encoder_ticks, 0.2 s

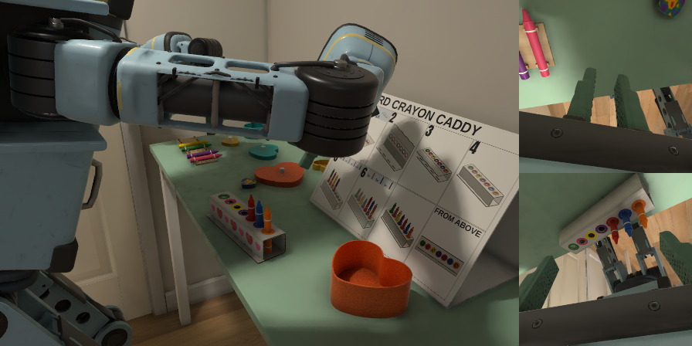R joints 101 40 -79 89 109 -101 -104, 459 -195 193, -42 20 -88, -42 -91 -1, 110. L joints 86 47 -69 110 83 -91 37, 442 194 128, -9 -17 -98, -37 -91 19, 22. Torso joints 447. Base. Camera -2 -818 500, 46 78 -42, 86 -52 -2
3202,2507,1147,3065,3291,897,866,110,3021,2583,1262,3301,2994,1011,2470,22,447,0,0,2048

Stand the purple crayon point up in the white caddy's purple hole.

3200,2506,1146,3063,3290,898,864,110,3040,2584,1231,3205,3026,957,2447,22,448,0,0,2048
